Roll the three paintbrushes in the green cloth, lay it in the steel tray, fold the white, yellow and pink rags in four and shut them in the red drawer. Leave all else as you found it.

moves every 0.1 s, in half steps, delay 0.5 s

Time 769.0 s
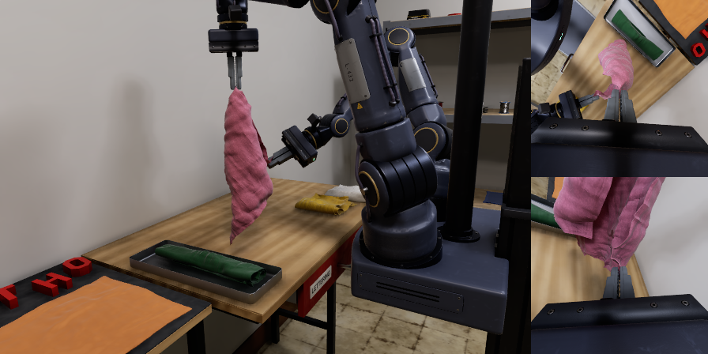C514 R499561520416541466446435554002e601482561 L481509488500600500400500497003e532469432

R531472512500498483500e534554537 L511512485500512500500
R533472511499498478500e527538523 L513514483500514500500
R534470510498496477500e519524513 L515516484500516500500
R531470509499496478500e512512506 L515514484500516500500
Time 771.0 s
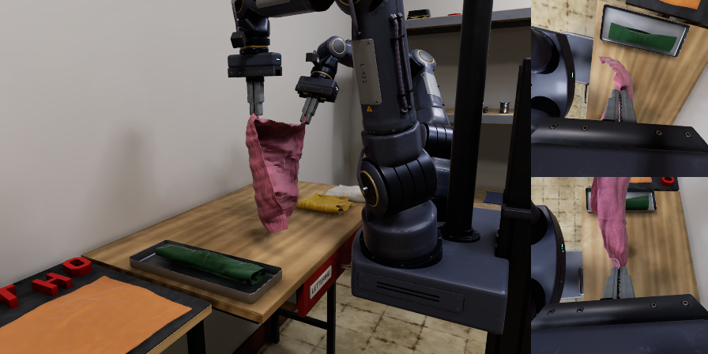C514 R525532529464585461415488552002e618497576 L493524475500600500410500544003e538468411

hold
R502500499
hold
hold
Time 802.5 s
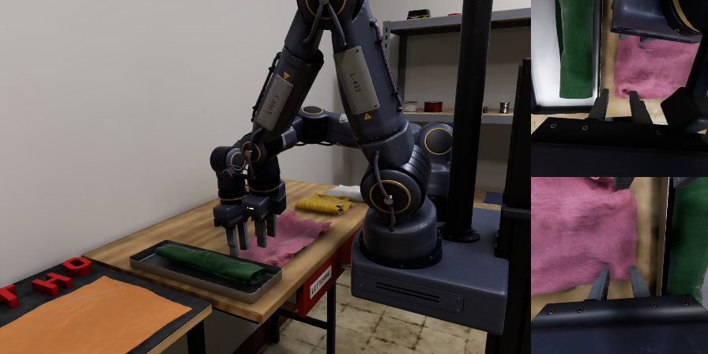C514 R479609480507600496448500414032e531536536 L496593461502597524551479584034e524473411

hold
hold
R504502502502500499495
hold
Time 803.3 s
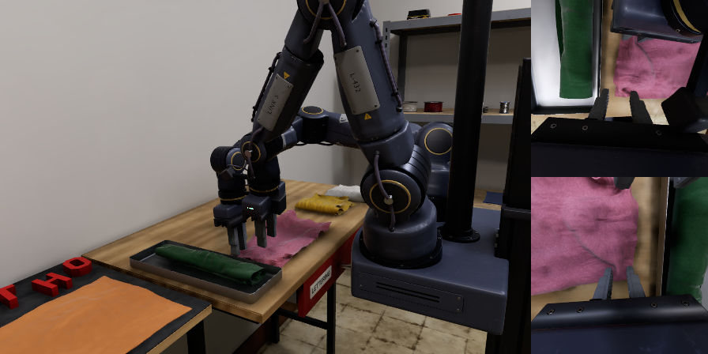C514 R479609481507600495449500414017e531536536 L496593461502597524551479584034e524473411

hold
hold
hold
hold
R504502502500500500495
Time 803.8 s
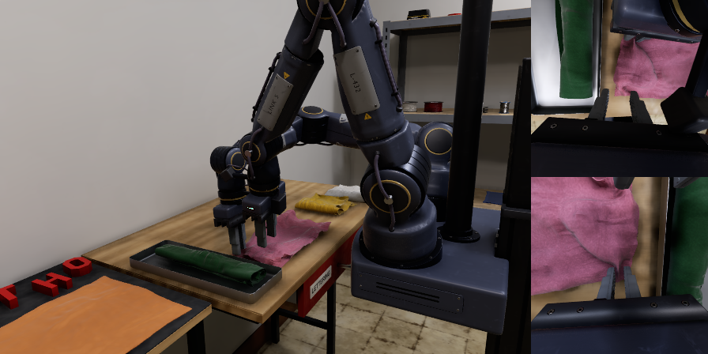C514 R479609481507600496449500414014e531536536 L496593461502597524551479584034e524473411

hold
R503502500500500500495
hold
R504502502500500500497
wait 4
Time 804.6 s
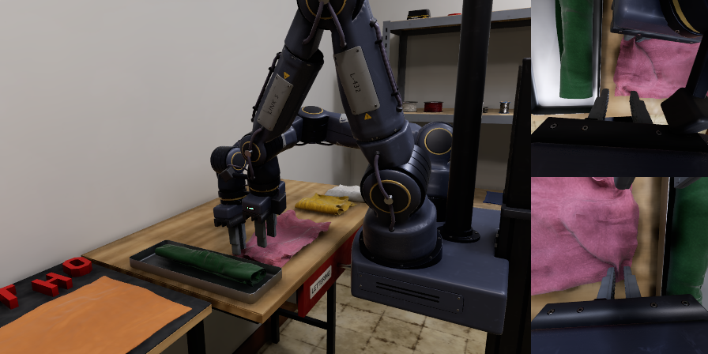C514 R479609480507600496449500414009e531536536 L496593461502597524551479584034e524473411

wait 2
R503502500500500497497
hold
R501502502500500500500
R503502500500500500504
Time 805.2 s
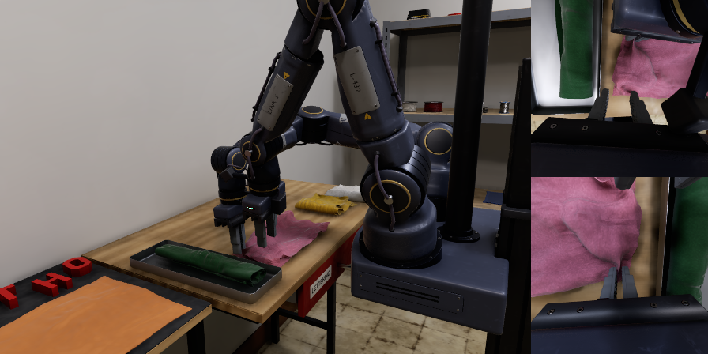C514 R479609481507600495449499414008e531536536 L496593461502597524551479584034e524473411

hold
hold
hold
hold
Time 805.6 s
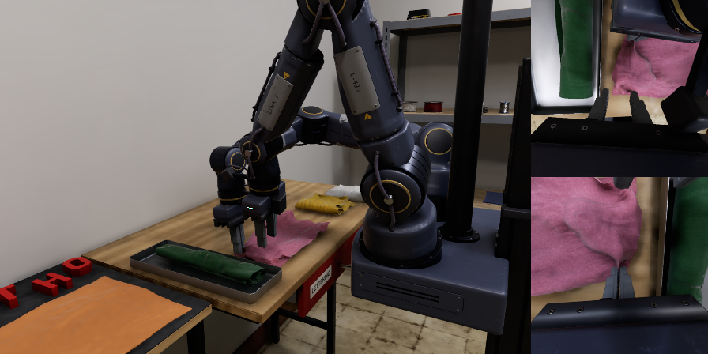C514 R479609481508600496449500414002e530536536 L496593461502597524551479584034e524473411

hold
R502484503
R505466506498500497500e503494508
R506458505
R508462507498500497500
R509464509498500497500
R508466511
R509468513499500498500
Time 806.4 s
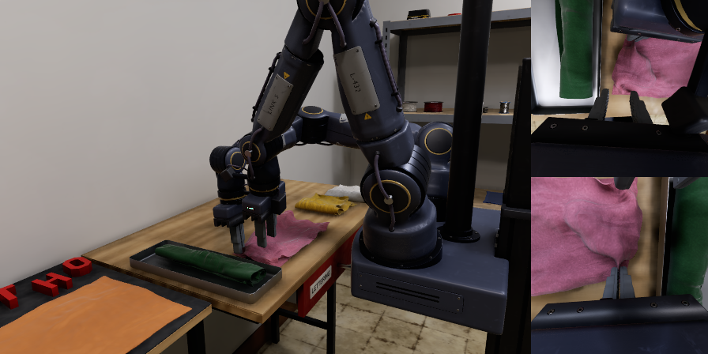C514 R479607481508600496449500414002e531535536 L496593461502597523551479584034e524473411

R512470513
R513470515499500498500
R513474515
R510484510
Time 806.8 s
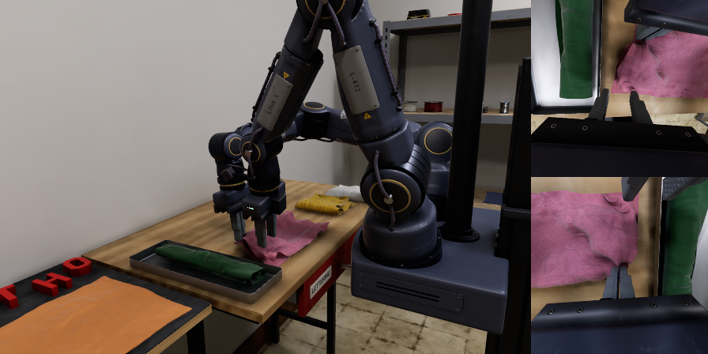C514 R480599482510599494449500414002e532533538 L496593461502597524551479584034e524472411

hold
hold
hold
hold
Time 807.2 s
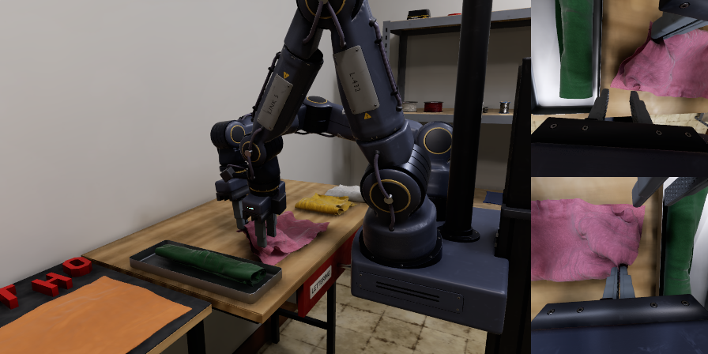C514 R482593485511599493449500414002e534529541 L496593461502597524551479584034e524472411

R504494502499500498500 L499502506507498500504
R505490504 L495506511515498497508
R505490504499500498500 L495508511519498496500
R506490505498500497500 L495508514520498497511
R506490505 L495508514520496497500
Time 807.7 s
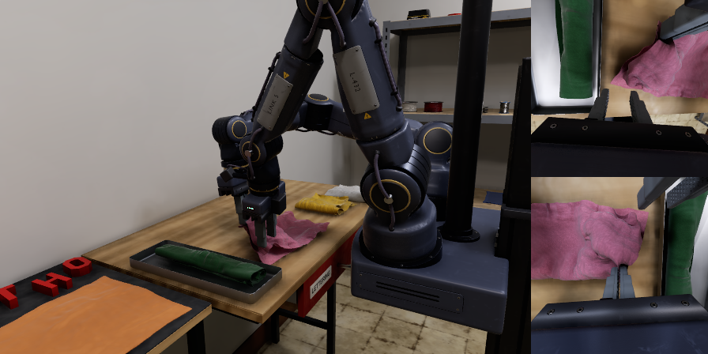C514 R483591486512599493449500414002e535528542 L496593461502597524551479584034e524472411

R506490505498500497500 L495508514519496496504
R506490505499500496500 L494508512519498496500
R505490506 L495506511518498497500
R504494502499500498500 L498502507512498499500
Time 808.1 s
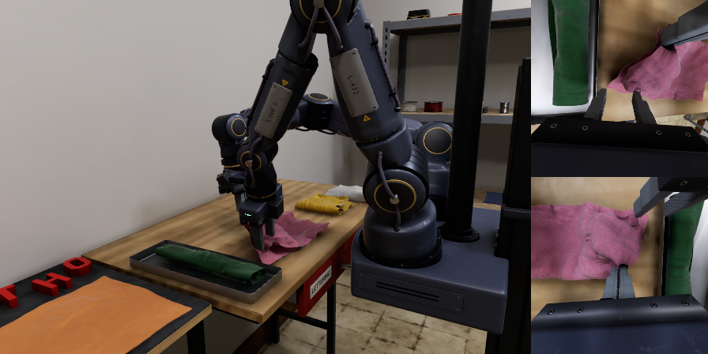C514 R483590487513599492449500414002e535527542 L495594463504594534549469581045e522474410

hold
hold
hold
R503498500 L500500503503510498503
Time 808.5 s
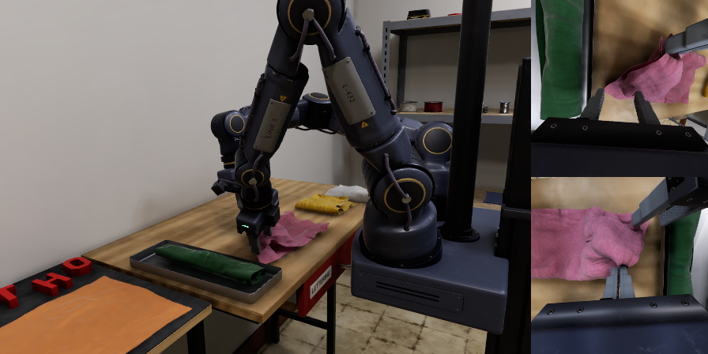C514 R484588488516598491448500414002e535527543 L493596466505588548546456577049e516478405

L496500505506520498505
L493500508509524499500
L495500506509524499507
L496500505509522499500
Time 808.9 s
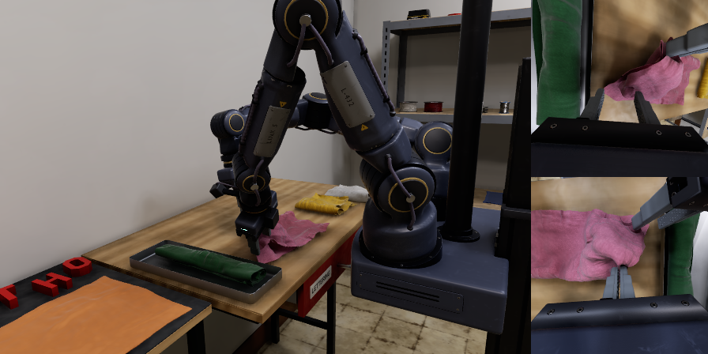C514 R484587488517598490449500414002e535527543 L492596466505586551545453576049e514480403

L496502505508522497500
L499502506508522497500
L501502504509522499500
L504504505
